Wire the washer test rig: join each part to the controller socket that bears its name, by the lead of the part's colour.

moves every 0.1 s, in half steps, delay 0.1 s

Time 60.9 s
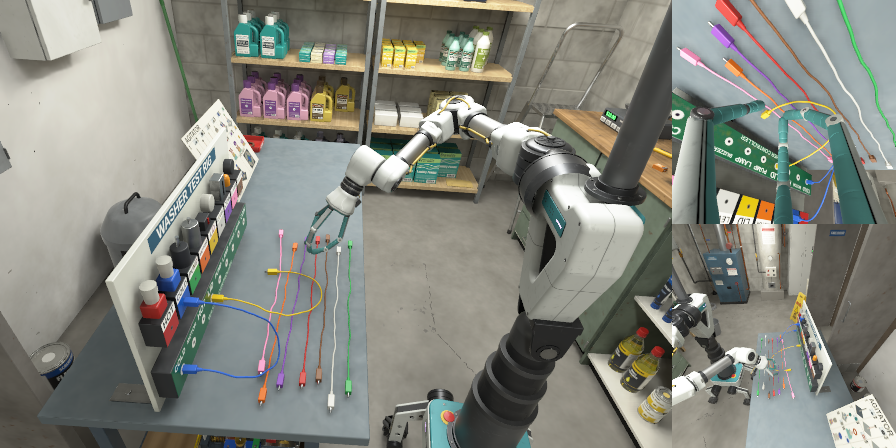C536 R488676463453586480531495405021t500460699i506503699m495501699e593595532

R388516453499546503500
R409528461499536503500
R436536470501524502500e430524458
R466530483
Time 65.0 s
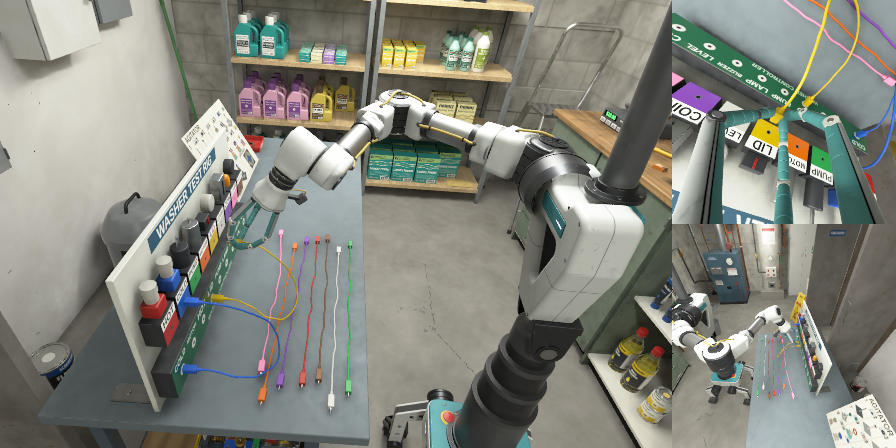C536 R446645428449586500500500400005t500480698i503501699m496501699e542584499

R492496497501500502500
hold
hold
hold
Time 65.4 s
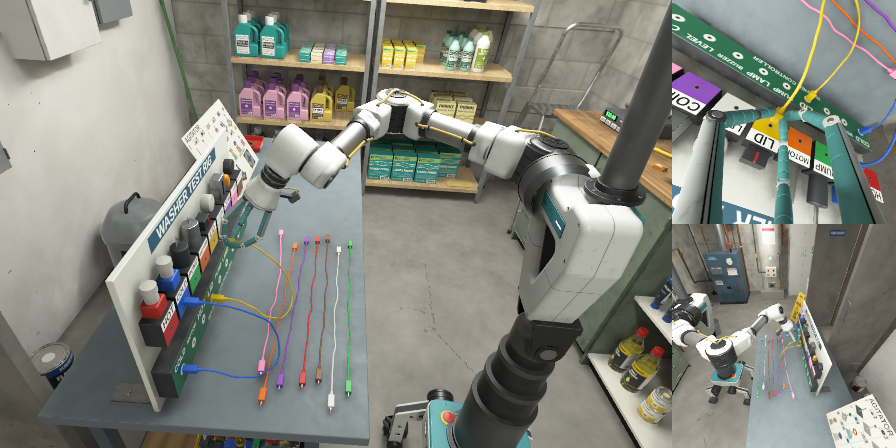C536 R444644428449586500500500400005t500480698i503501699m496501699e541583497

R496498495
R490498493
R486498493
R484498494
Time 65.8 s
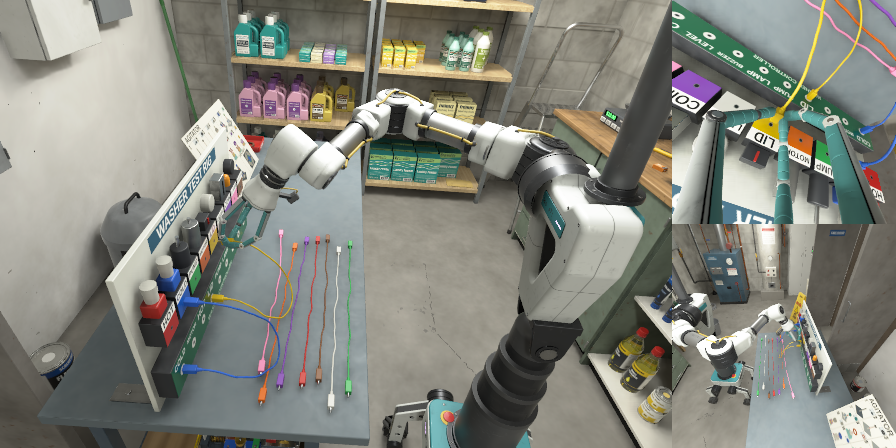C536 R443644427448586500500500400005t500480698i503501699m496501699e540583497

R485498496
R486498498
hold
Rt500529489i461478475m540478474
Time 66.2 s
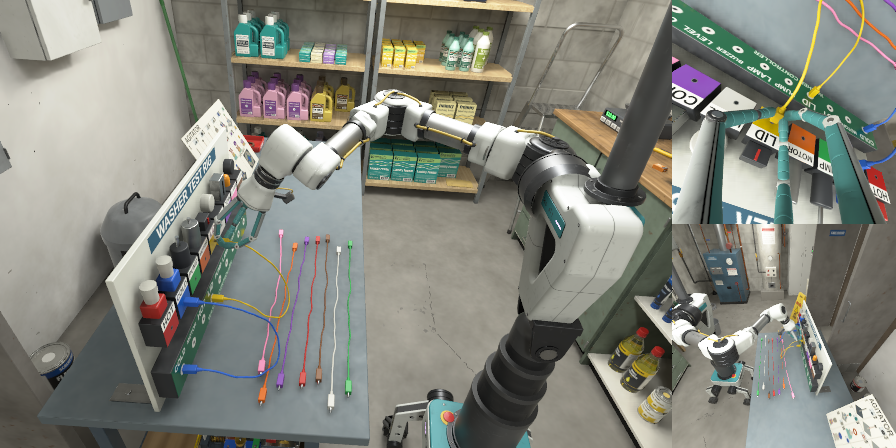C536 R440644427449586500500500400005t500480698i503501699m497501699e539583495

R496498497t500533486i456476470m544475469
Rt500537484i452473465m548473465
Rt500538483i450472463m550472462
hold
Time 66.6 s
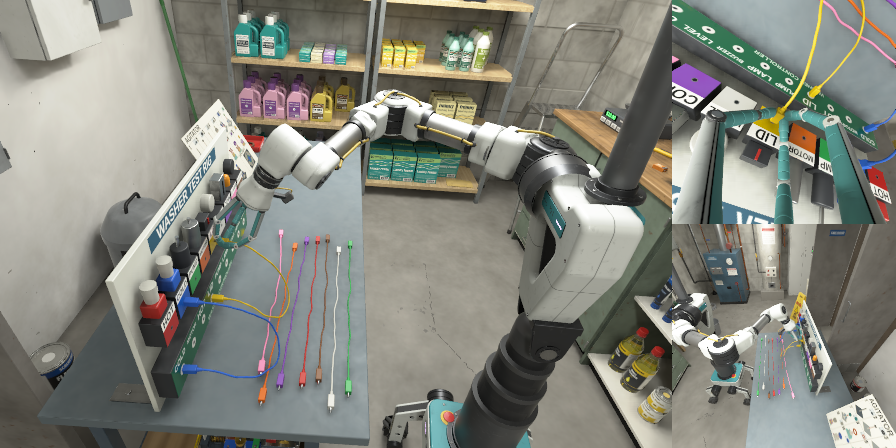C536 R440644427449586500500500400004t500481697i503501699m497501699e539583495

R495498498
R481498498
R466500498
R466500498
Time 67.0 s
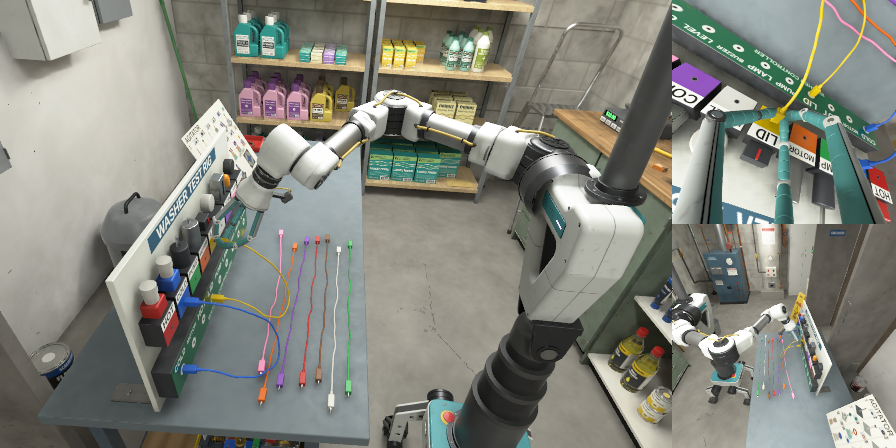C536 R439645427449586500500500400004t500482696i503502699m497502699e539583494

R475500498
R490500498499500503500m549471464
R496500497
R499500498
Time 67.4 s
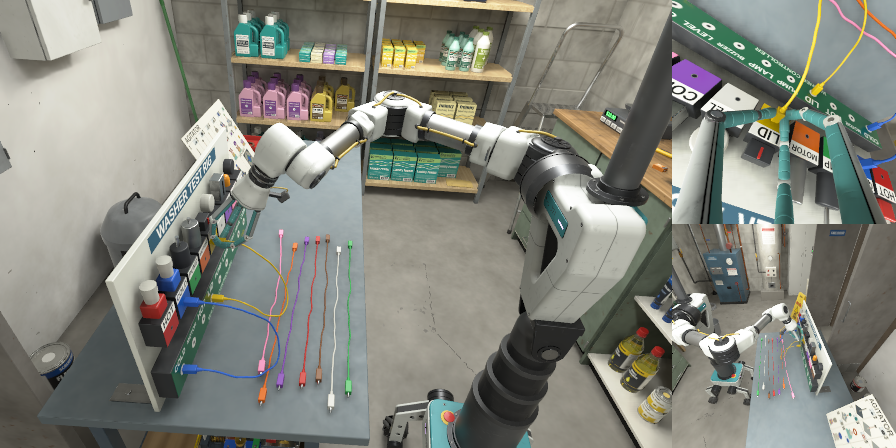C536 R438644427449586500499500400004t500482696i504501699m498502699e538584492

hold
Rm549471463
hold
hold
Rt500483501i499500499m499500499
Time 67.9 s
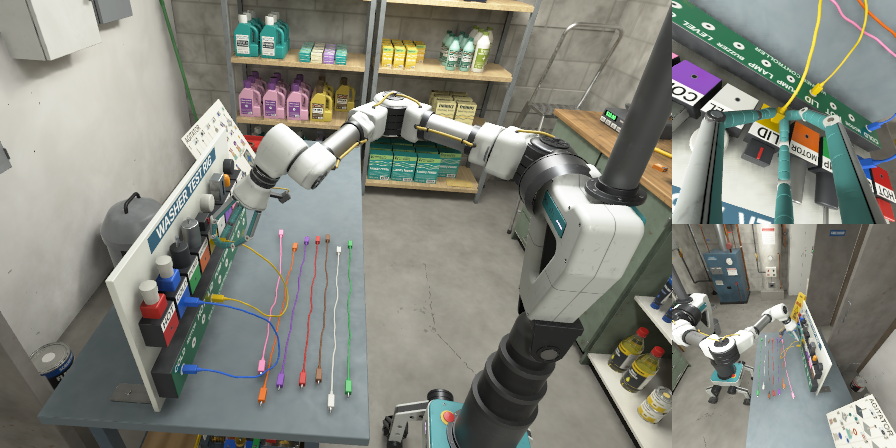C536 R438644427448586500499500400004t500482696i504501699m498502699e538584493

hold
Rt500482501
Rt500488500
R500498500t500498500
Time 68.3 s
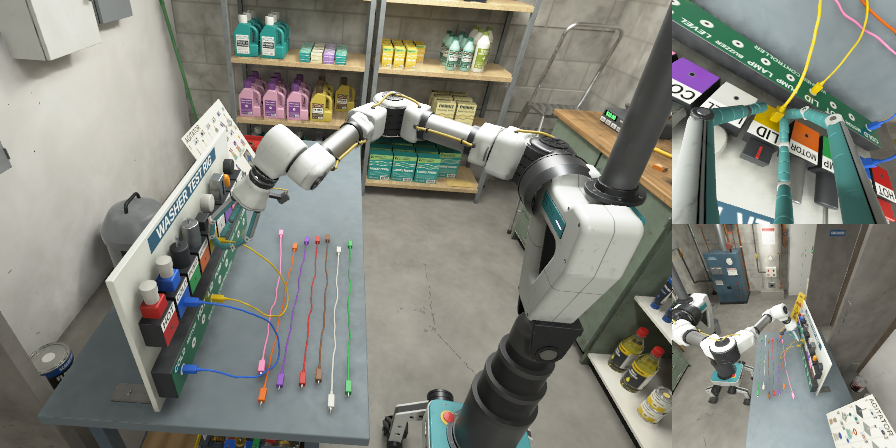C536 R437645427448585500500500400019t500463697i507502699m497502698e538584493

Rt500503500m500499499
Rt500505500
Rt500503500m500498499
Rm499497499
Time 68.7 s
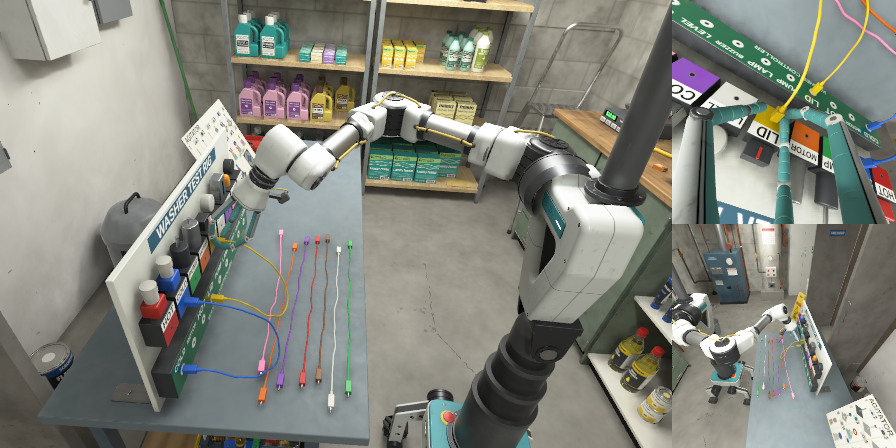C536 R437645427448585500500500400018t500465697i507502699m497502698e538584494

hold
Rm499497500
hold
Rm499497501
hold
R502494499
R510482498
R520468495502502499500m500496499e508480507
R534450502500508500500m501497498e513470514
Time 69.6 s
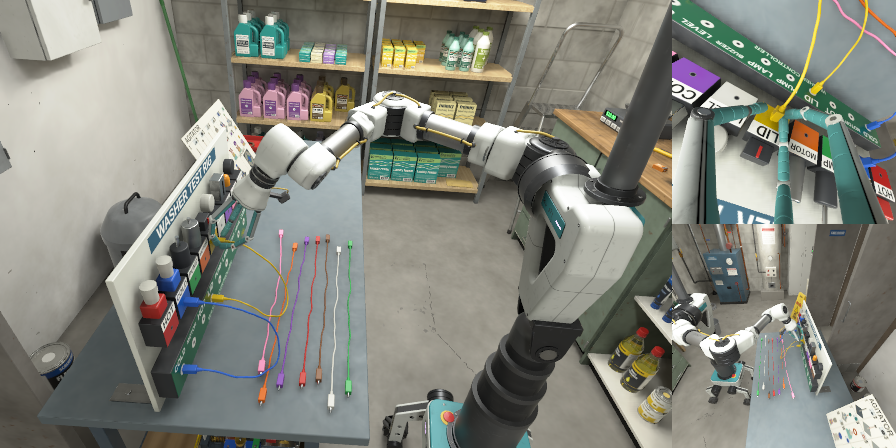C536 R438644427448585500500500400018t500465697i506502699m495502699e538584494

R547446511500516500500m503498497
R553460528500528500500t500497501m502502499
R551484543500538500500t500496502m502503500
R545506554500546500500t500496502
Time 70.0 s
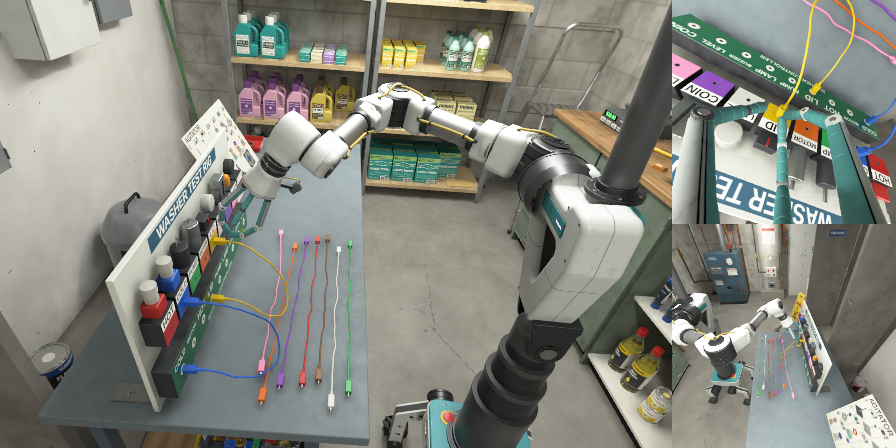C536 R444637430448585505490500400018t500463698i505502699m495499697e541579496

R539524559500550500500
R535534561498552501500
R530540561499552503500
R530542559499552503500e507516510
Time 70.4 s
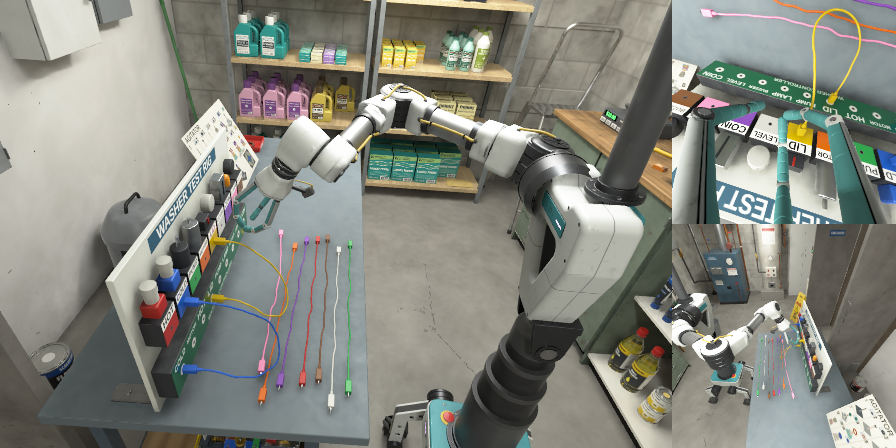C536 R451640440451585518464499407021t500460700i505503699m495500698e543580499

R530544559501552502500e503520505
R528544560500552500500e503520505
R528546560500552500500
R526546561500552500500
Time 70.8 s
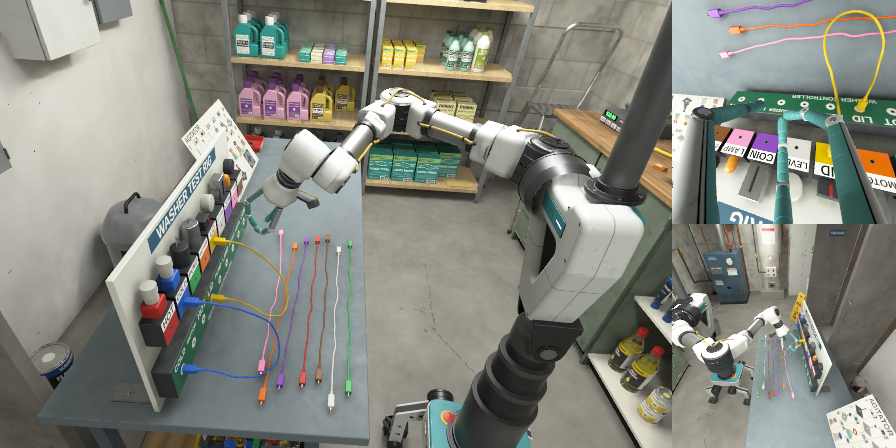C536 R455648451457585531439498421021t500460700i505503699m495500698e544583500

R528546560500552500500
R528546560499552503500
R527548558499552503500
R528548560499552503500
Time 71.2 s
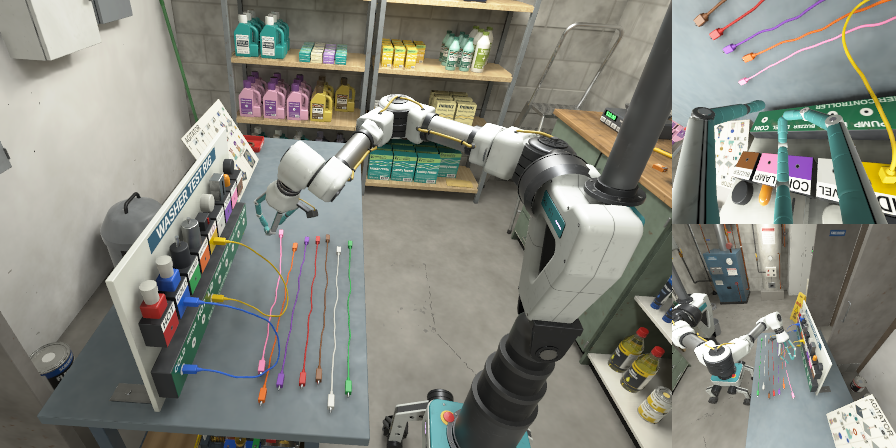C536 R459655460466585540421497438021t500460700i505503699m495500698e544588501

R527548558500550500500e504524503
R527548558500550500500
R527548558500552500500
R527550558498552501500
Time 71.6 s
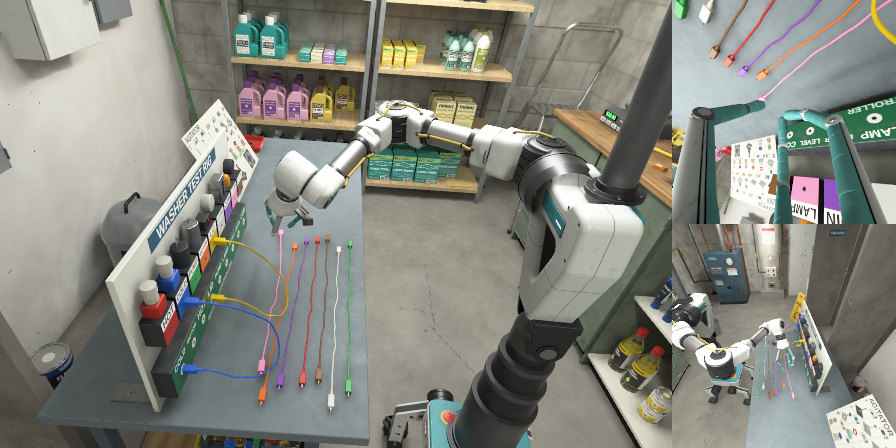C536 R465664472479585548406496466021t500460700i505503699m495500698e545592502

R526552556499552503500
R525554554501550502500
R524558551501548502500
R522562543500540500500
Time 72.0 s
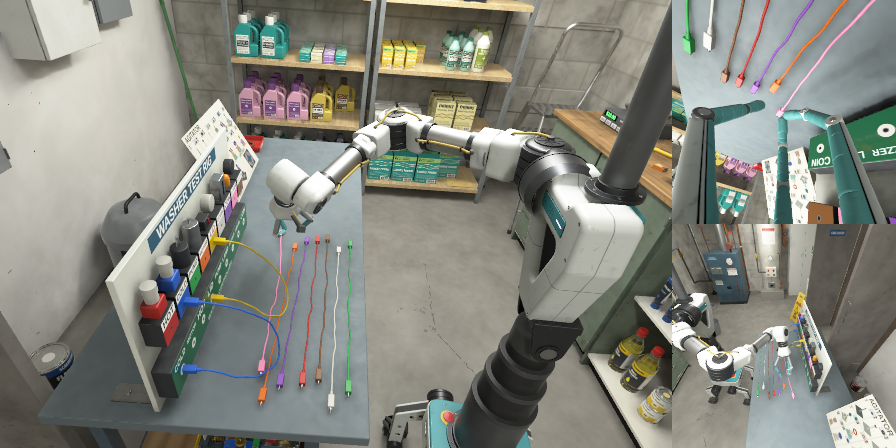C536 R470672481493586551400495494021t500460700i505503699m495500698e545597502

R517562532500528500500e504528500
R513546518
hold
hold
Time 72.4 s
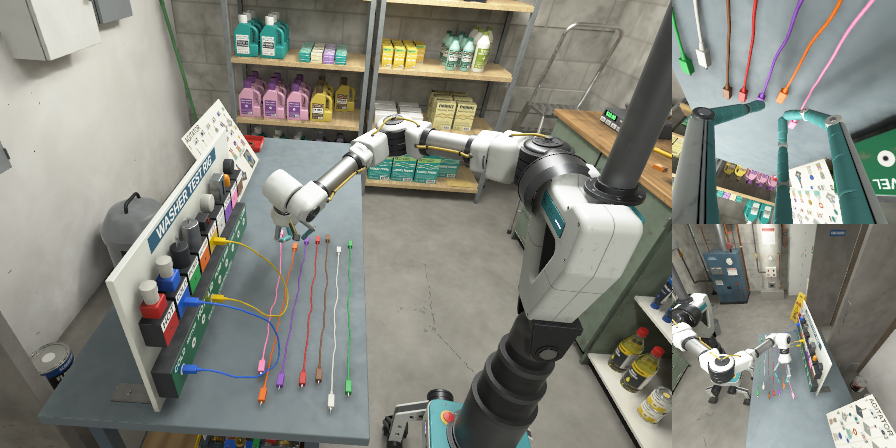C536 R473682487501586552401495509021t500460700i505503699m495500698e546602502

hold
R502498499
hold
R502500499t500503500i499500501m500502502
R501510497t500505500i497499501m502501502
R501524497500502500500t500505500m503500501
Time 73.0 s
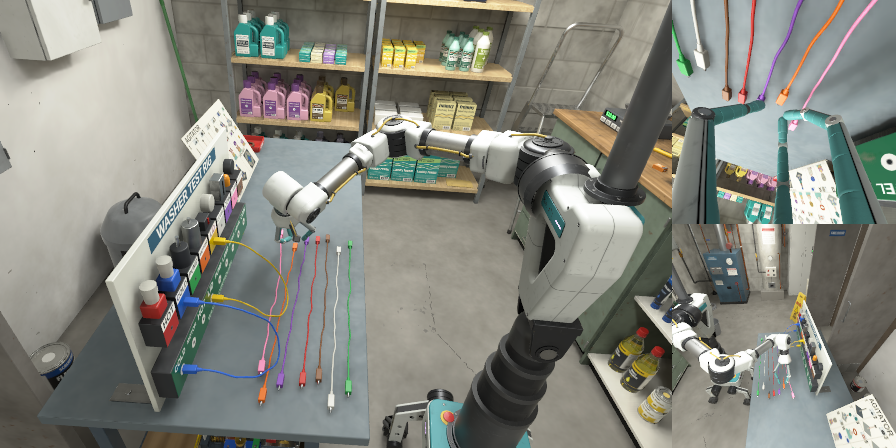C536 R473683487501586552401495509021t500461700i506503699m495501699e546602502

R500536496t500505500
R501542497t500505500
R501538497501502502500t500505500
R501532497t500505500
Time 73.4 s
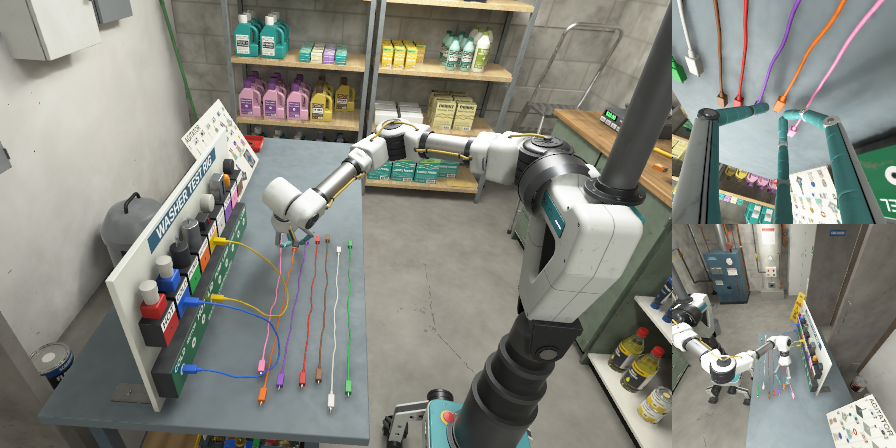C536 R473688487502586552401496510015t500468700i505503701m495501700e545605501

R501520497t500505500
R502510499t500505500
Rt500505500
Rt500505500
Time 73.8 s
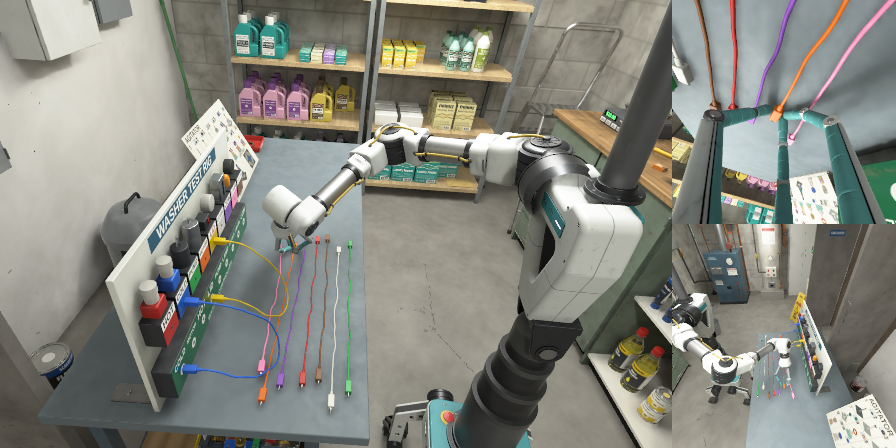C536 R472692487501585552401495511011t500475700i505502701m495501700e545607500

R502500499t500509497i486492493m514493494
Rt500518493i474485486m526486486
Rt500522491i469482482m532483482
Rt500517495i474486487m526487487
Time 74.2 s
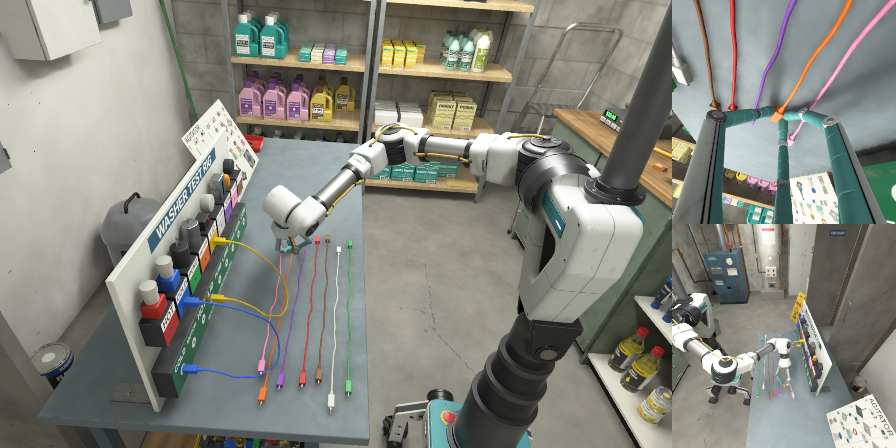C536 R472692487501585552401495511006t500479698i503501700m496501700e545607500

Ri475486487
hold
R502494499t500520493i471484483m530484483
R504480500500496500500t500526490i464480477m537480477
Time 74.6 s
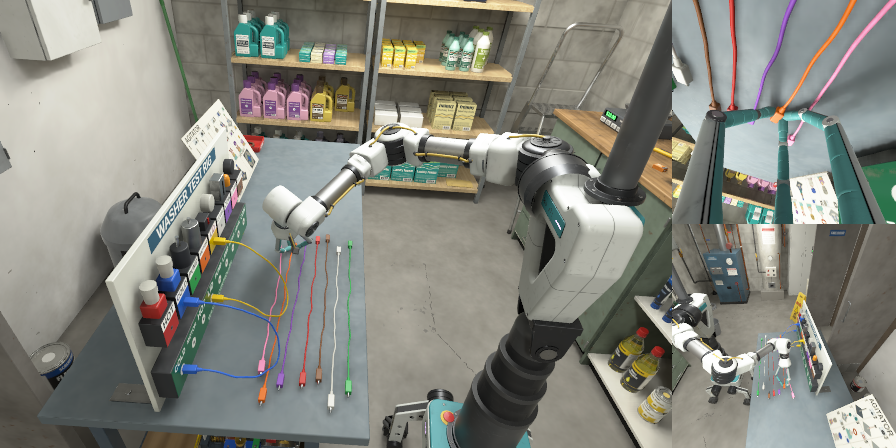C536 R472692487501585552401495511006t500479698i503501700m496501700e545607500

R508462503500492500500t500527490i463479477m538479477
R518442509500478500500i462479476m538479476
R527426516500466500500e543456555
R537420523502456499500e561450569
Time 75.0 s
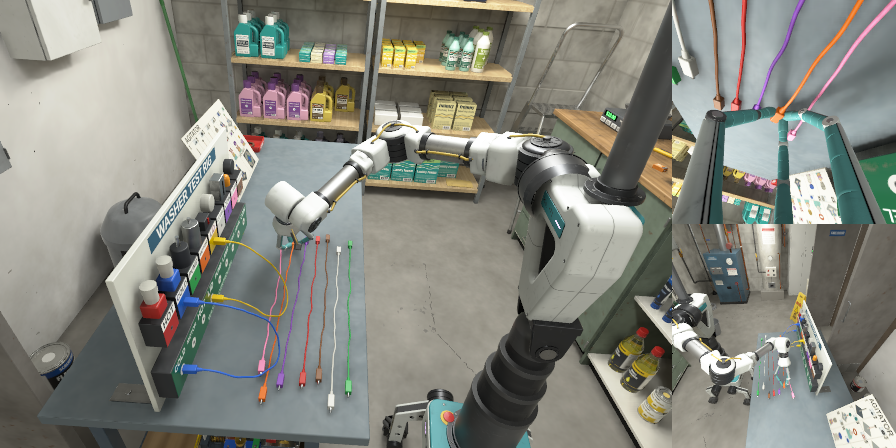C536 R473688488499586552400495507005t500480698i503501699m496501700e547605503

R546418527501450497500
R550420532501448497500
R552420535501448497500
R553422537501448497500
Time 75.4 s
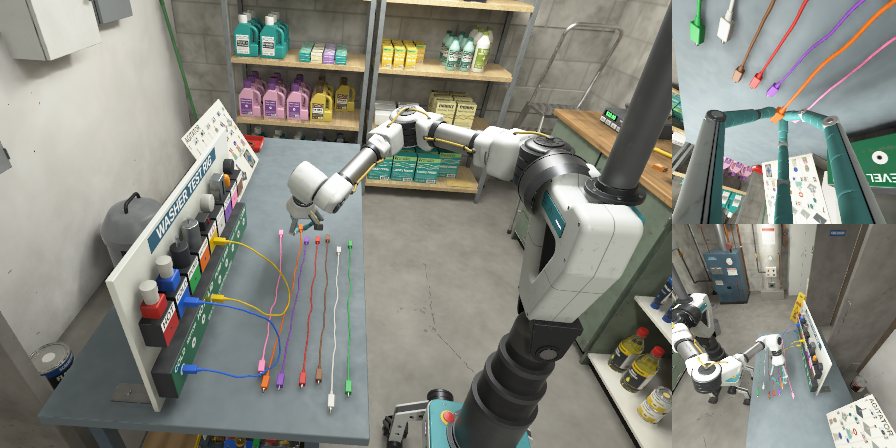C536 R478676492486585550402495481005t500480698i503501699m496501700e557597514

R555424538502448499500
R553424539502448499500
R553424539502448499500
R553422539502448499500
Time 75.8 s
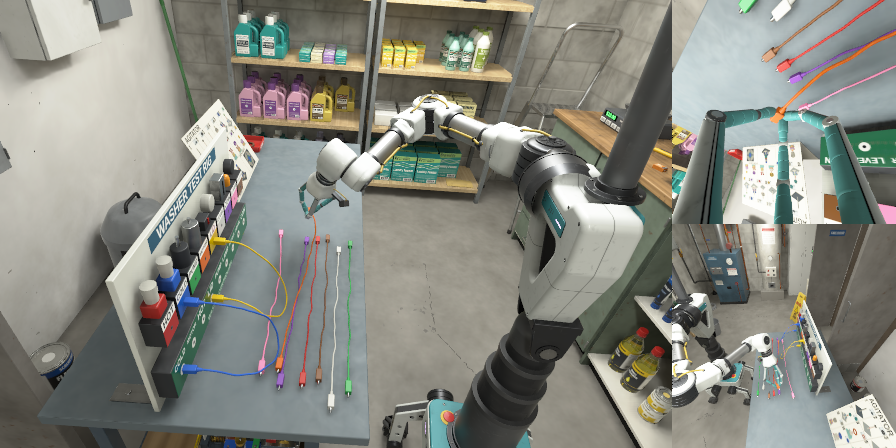C536 R485665497474585546410496457005t500480698i503501699m496501700e574592525

R553424539501448497500
R554424541501448497500
R554424541502448499500
R552424540502448499500
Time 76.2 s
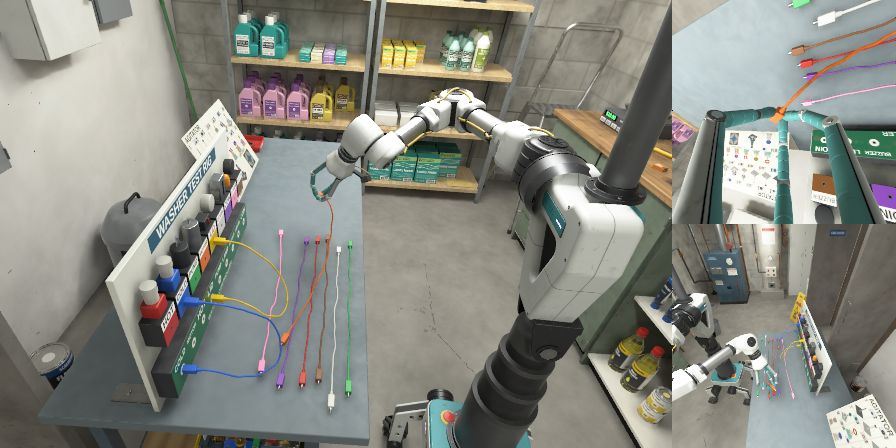C536 R493652504462585536429497430005t500480698i503501699m496501700e594589533

R552422540502448499500
R550422541504446498500
R550422541502446499500
R550422541502446499500
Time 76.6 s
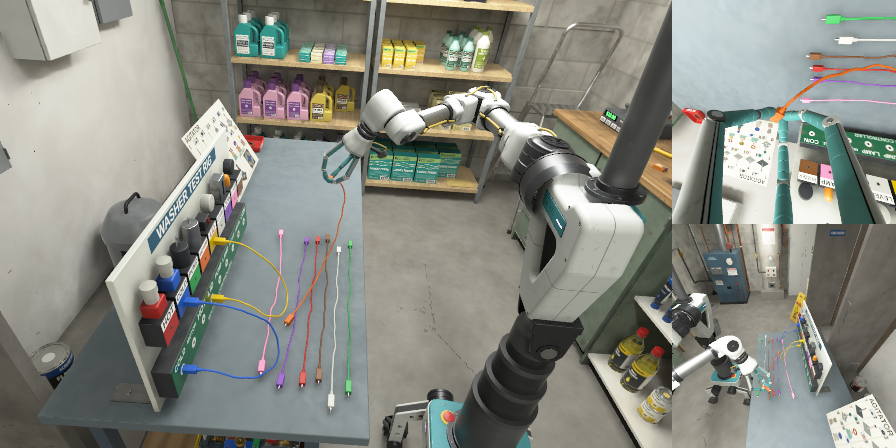C536 R501640510454585524451498413005t500480698i503501699m496501700e615588536

R548422542502448499500
R548420542502448499500
R547422540501448497500
R544422533502456499500
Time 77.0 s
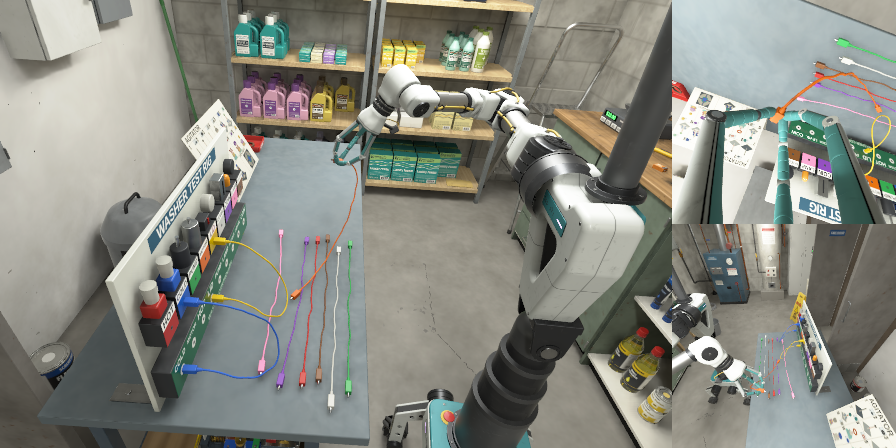C536 R508629517449585511478499402005t500480698i503501699m496501700e630589535

R535428519502468499500
R512444483502480499500
R484462448
R461478412
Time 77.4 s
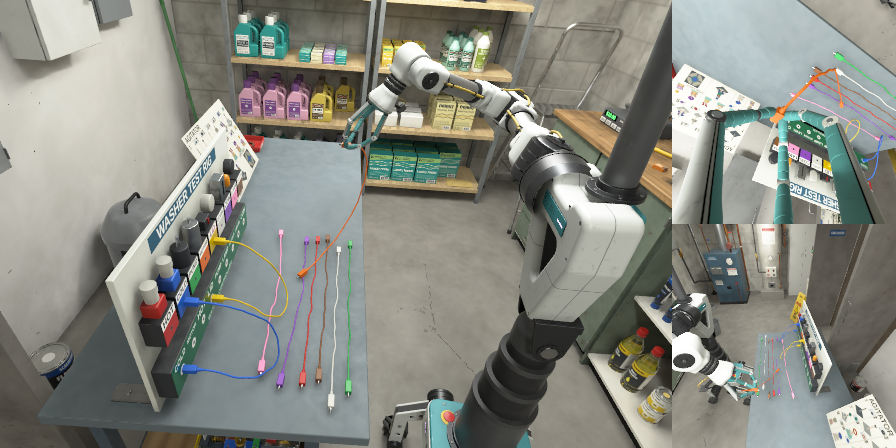C536 R514618520448586501498500400005t500480698i503501699m496501700e635589534

R447486390
R440490376
R434492367
R430496365
